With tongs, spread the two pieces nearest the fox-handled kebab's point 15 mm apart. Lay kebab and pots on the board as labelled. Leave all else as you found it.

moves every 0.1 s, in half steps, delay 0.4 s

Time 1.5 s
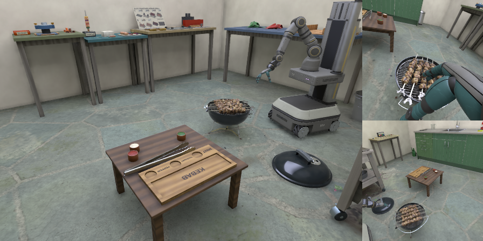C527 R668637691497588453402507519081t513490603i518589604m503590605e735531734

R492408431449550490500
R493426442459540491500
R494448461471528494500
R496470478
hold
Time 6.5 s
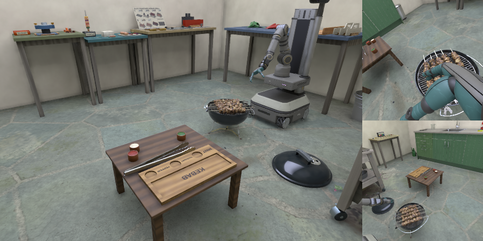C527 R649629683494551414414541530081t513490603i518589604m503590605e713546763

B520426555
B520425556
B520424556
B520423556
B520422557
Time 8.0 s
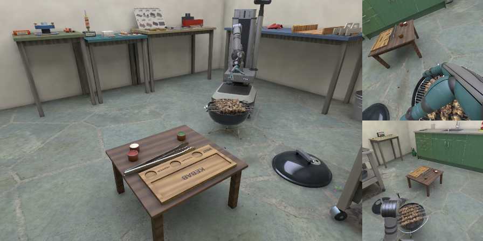C527 R614629695543551425412541478081t513490603i518589604m503590605e623546798

B519426554
B519428554
B518430552
B518432550
B517434549
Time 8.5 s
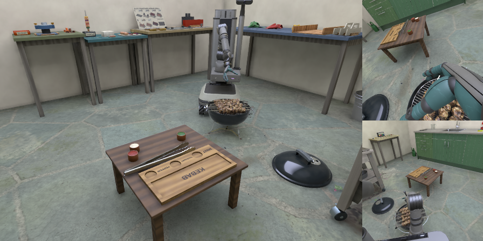C527 R601629695557551435418541460081t513490603i518589604m503590605e590546797

B516436547
B515438545
B515440543
B514443542
B513447540
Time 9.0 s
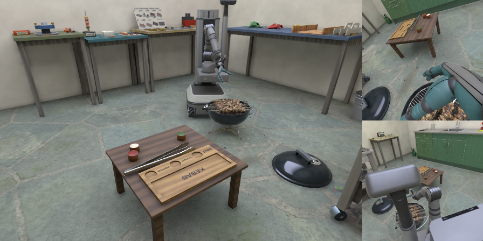C527 R590629692568551446426541446081t513490603i518589604m503590605e560546790

B512450537
B512453534
B511455532
B510459530
B509463528
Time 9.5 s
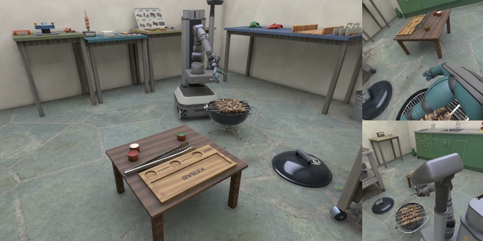C527 R581629688575551457436541436081t513490603i518589604m503590605e537546780

B508467525
B507470522
B506473519
B505477516
B504481514
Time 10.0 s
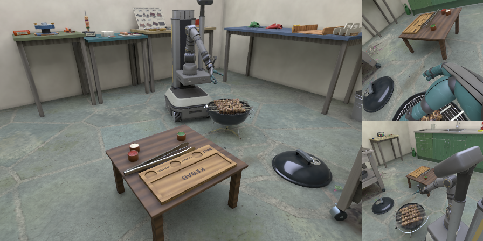C527 R575629684579551466443541429081t513490603i518589604m503590605e520546771

B503486511
B502489508
B501493505
hold
B502497501
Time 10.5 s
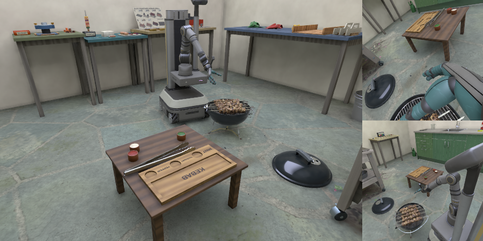C527 R571629681581551471448541425081t513490603i518589604m503590605e511546765

B504493502
B507487504
B510482505
B514476507
B517471509
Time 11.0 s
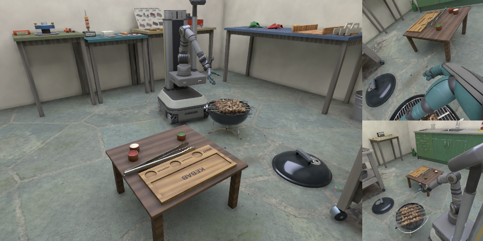C527 R571629681582551473449541424081t513490603i518589604m503590605e509546763

B519466511
B522462512
B525457513
B527452514
B529448516
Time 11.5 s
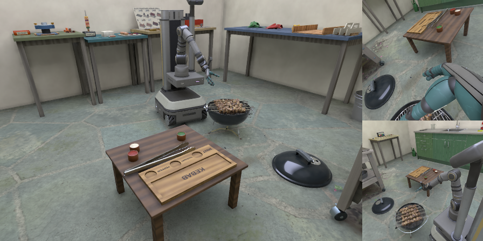C527 R567629675582551474450541423081t513490603i518589604m503590605e503546754

B531445517
B533443518
B535440518
B537437519
B538434520
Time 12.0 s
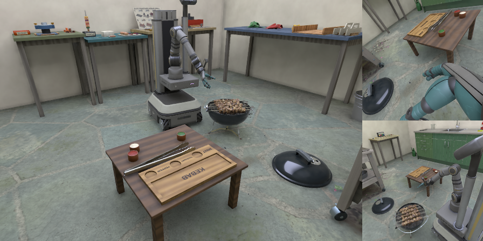C527 R556629656583551478454541421081t513490603i518589604m503590605e489546734

B538433521
B539432521
B540432521
B540432521
B540432521
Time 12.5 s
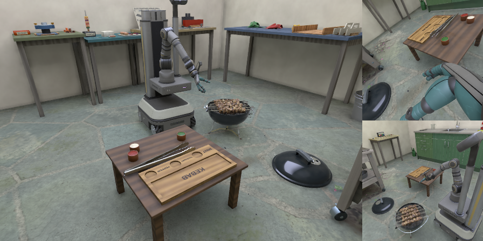C527 R543629632585551484460541418081t513490603i518589604m503590605e471546705

B539432521
B539433521
B538435520
B537437520
B535439519
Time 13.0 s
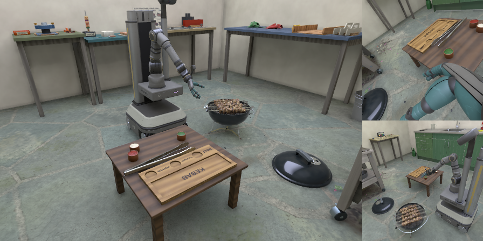C527 R531629604586551490466541415081t513490603i518589604m503590605e454546671

B533442518
B531445517
B529448516
B527452514
B525457513
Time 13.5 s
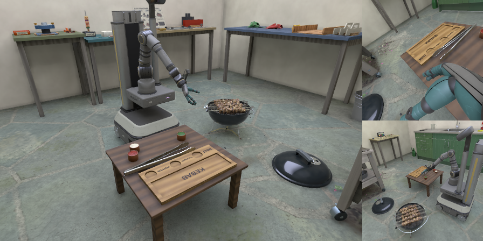C527 R522629576586551496472541413081t513490603i518589604m503590605e440546638

B522461512
B519466511
B517471509
B514476507
B511481506
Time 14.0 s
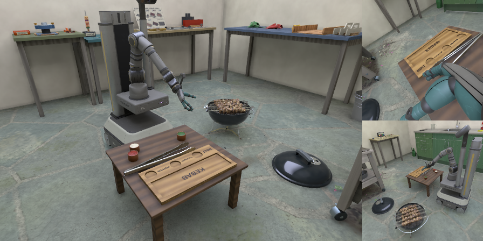C527 R516629555586551501477541412081t513490603i518589604m503590605e431546612

B507486504
B504492502
hold
hold
hold
